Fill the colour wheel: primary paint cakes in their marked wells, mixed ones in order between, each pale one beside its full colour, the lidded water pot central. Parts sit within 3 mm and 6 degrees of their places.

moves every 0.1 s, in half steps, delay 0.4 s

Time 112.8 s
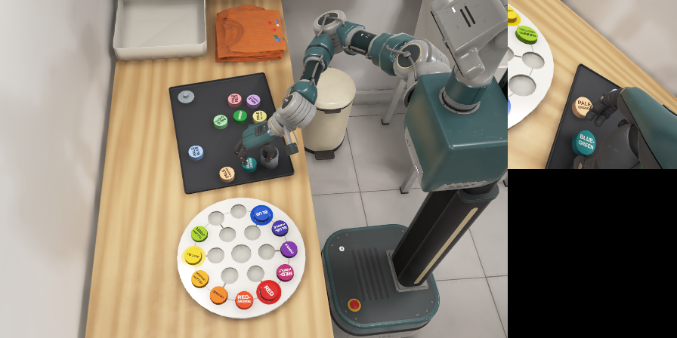C557 R496783451499600501400499506049t515515624i524579625m506579625r490541565l478539559e558734526

R474512610500534500500
R475516608500534500500e524464518
R478518594500530500500
R483520573502524501500
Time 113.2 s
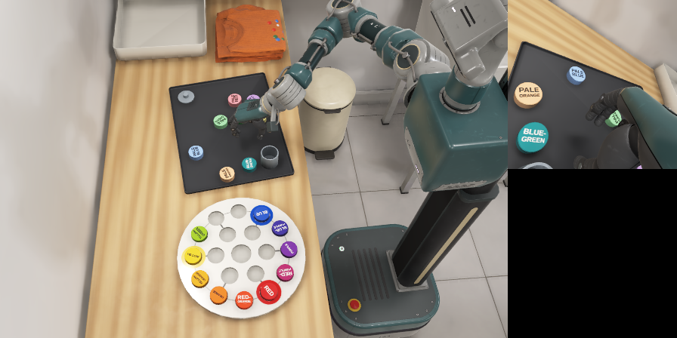C557 R490784473499600500405499531049t515515624i524579625m506579625r490541565l478539559e566726533

R491522543502516501500
R496520523502508501500
R500512507
hold
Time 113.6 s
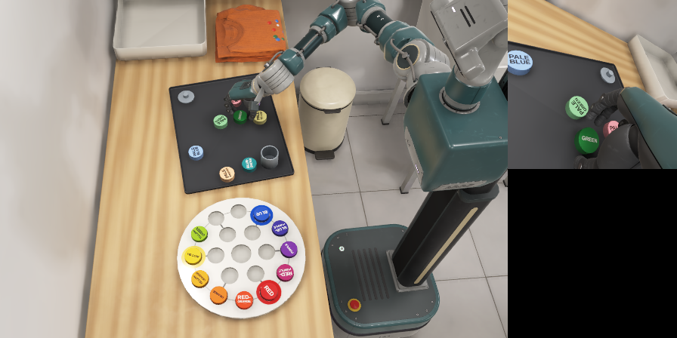C557 R486787494500600500414500551049t515515624i524579625m506579625r490541565l478539559e570722535

hold
hold
hold
R502518497
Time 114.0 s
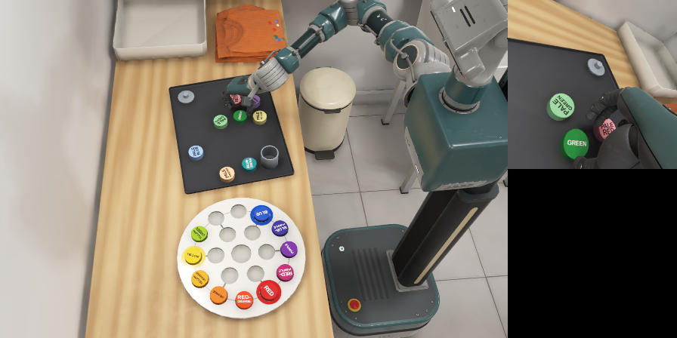C557 R484791499499600501417499555049t515515624i524579625m506579625r490541565l478539559e570722535

R505534496
R505538496
R504528498
hold
R503504499
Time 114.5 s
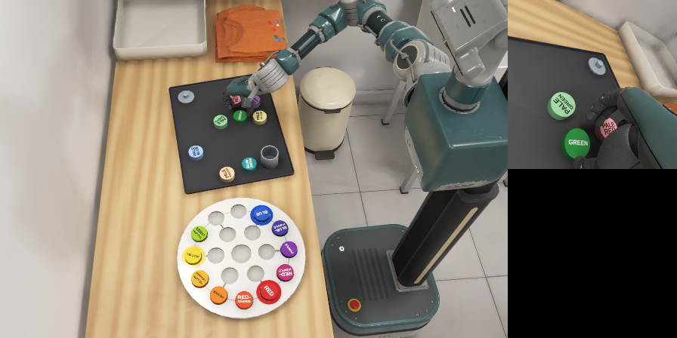C557 R485794498499600501417499555049t515515624i524579625m506579625r490541565l478539559e570724535

R501498498
hold
hold
R501500498t500505500i500495500m500495500
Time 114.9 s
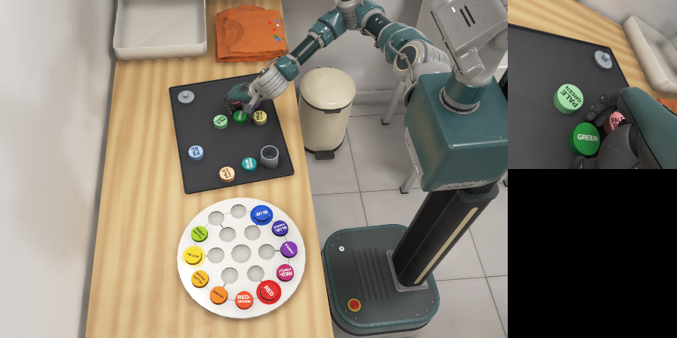C557 R485798498499600501417499555049t515515624i524579625m506579625r490541565l478539559e569725534

R501500498500502500500
R503502499t500505500i500495500m500495500
Rt500504500i500495500m500495500
R503502499t500499500i500499500m500495500
R501500498t501503499i499498499m500499499
R502484497t501510498i499496499m500498498r500500498l501500499
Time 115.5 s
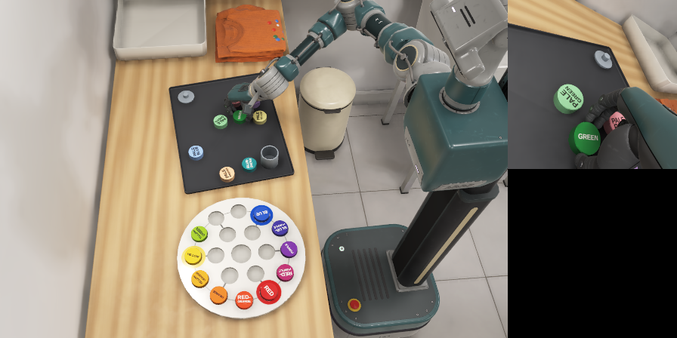C557 R485798498499600501417499556040t515518624i524574626m506574625r490541565l478539559e569726534

R501464494500498500500t501516497i499494499m500496498r500500497l501500497
R497450473500492500500i499493499m500494499
R493448448500486500500i499492499m500493499r500500497l501500497
R489456420500480500500r500500497
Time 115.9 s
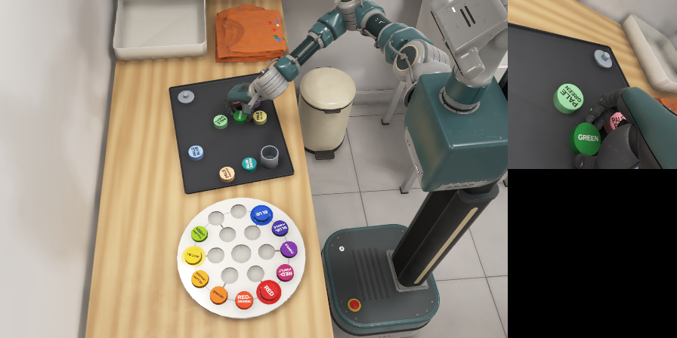C557 R485798498500600501417499556039t515519624i524573625m506573625r490541565l478539559e569725534

R484464403500476500500l500500498
R482474391500472500500r500500497l500500498
R481478388500472500500e446534462
R483484389500472500500r500501497l500501498
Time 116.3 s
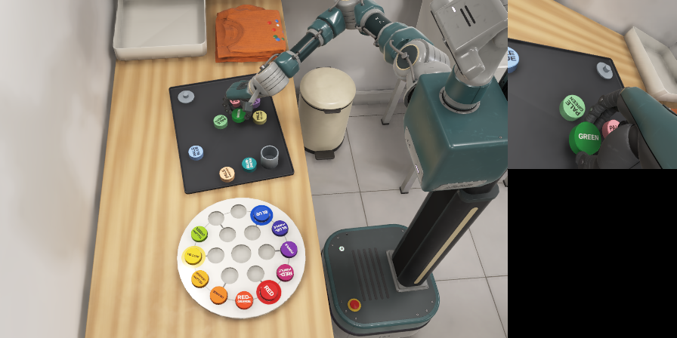C557 R483789490500600501413499549037t515520624i524573626m506572625r490541561l479540555e567726533

R482486391500472500500
R483490389500472500500
R483492389499472502500r499501499l500501499
R483494389499472502500e445524443
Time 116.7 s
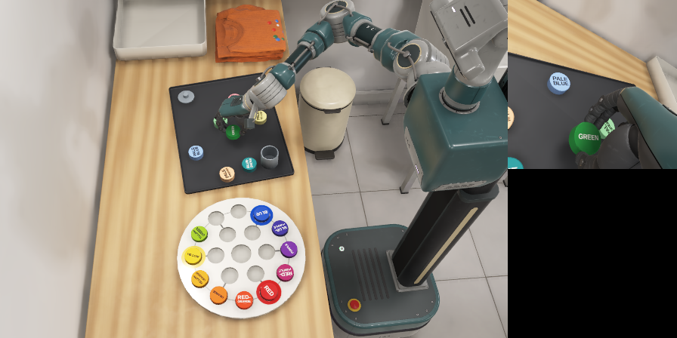C557 R479784468500600501405500531037t515520624i524573626m506572625r490541558l479540553e556733525

R483498389500472500500
R483500389500472500500
R483504389500472500500
R483508389499472502500
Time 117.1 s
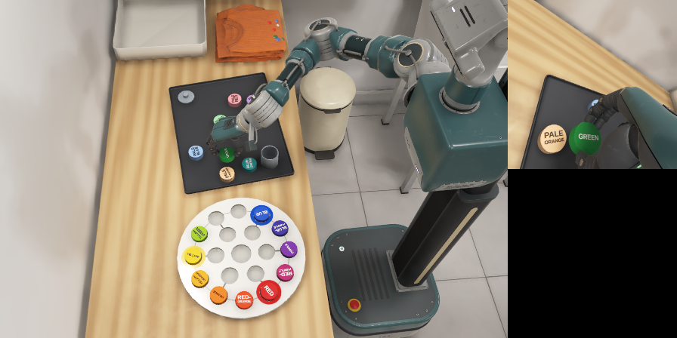C557 R476783446500600500401500512037t515520624i524573626m506572625r490542557l478541552e545740514

R484512392499474502500e459512430
R487520407500476500500
R489524427500482500500
R494526455500488500500
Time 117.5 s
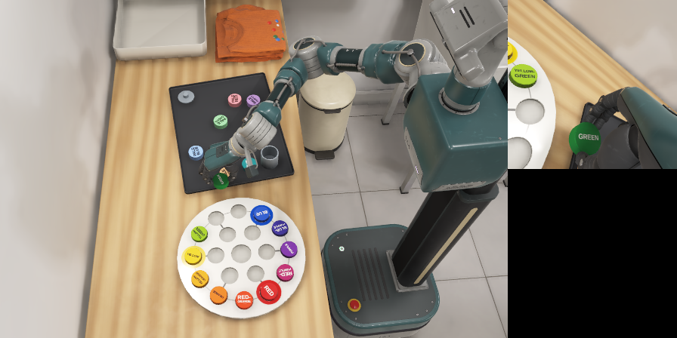C557 R472784423500600501400500492037t515520624i524573626m506572625r490542556l478541551e534744500

R500522477499494502500
R501512494
hold
hold
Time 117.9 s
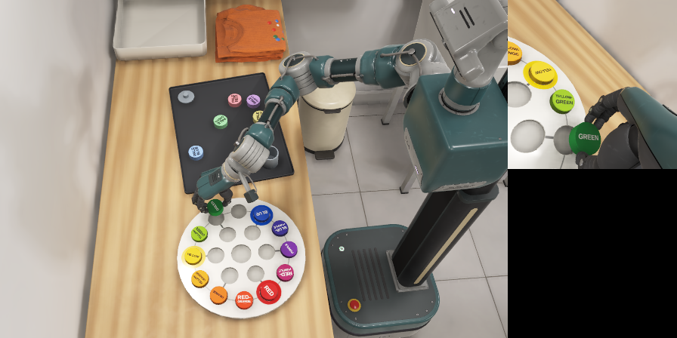C557 R469788408500600501402501479037t515520624i524573626m506572625r490542556l478541551e529746489

hold
R504514498
R505528499
R505534499
R503524499
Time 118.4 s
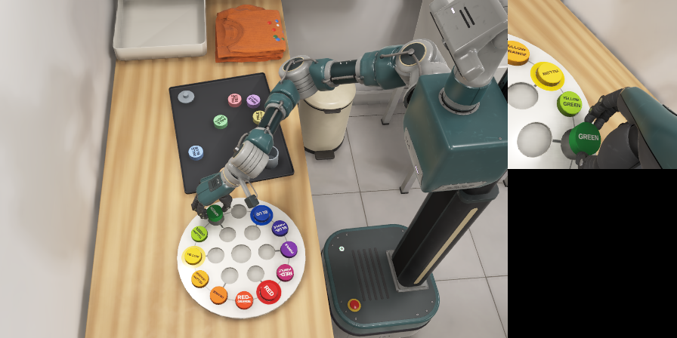C557 R469790407500600501402500478037t515520624i524573626m506572625r490542556l478541551e530747488

R503520499
R501514498
hold
R501502498
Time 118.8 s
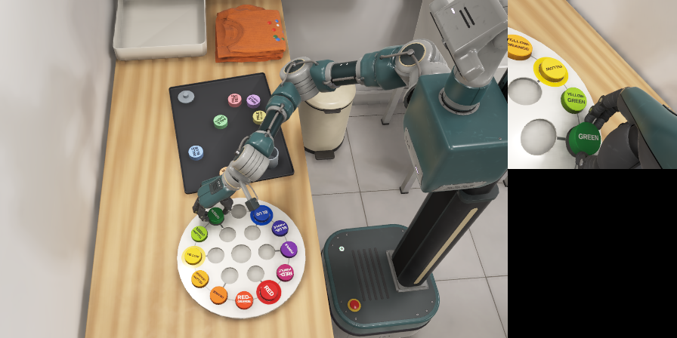C557 R469795407500600501402500478037t515520624i524573626m506572625r490542556l478541551e531749488

hold
hold
Rt501507499i500496499m500497499
Rt499500500i499500500m500499500
